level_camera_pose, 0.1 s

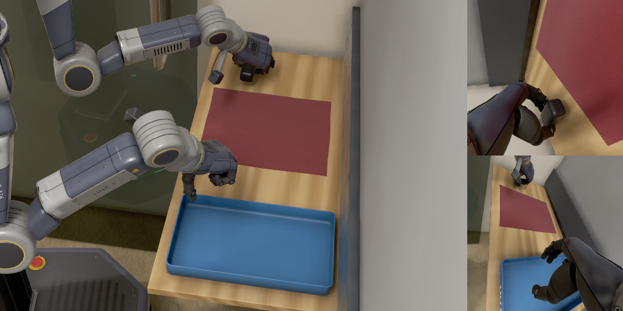R -16 897 797, 0 100 0, 71 0 70, 52, tips 15 14 124, 24 80 125, 6 80 125, -10 40 67, -22 39 60. L 78 983 1273, -9 78 62, -98 -17 7, 29, tips 15 -24 124, 24 -67 125, 7 -68 125, -10 -42 57, -22 -41 52. Base. Camera 1029, 3 71 70, 100 -4 0
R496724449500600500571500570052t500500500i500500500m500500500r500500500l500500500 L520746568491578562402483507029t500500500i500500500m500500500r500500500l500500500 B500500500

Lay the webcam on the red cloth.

R496724449500600500571499570052 L522745555490578562402483506014t503474491i498515495m499512496r500498499l500499499
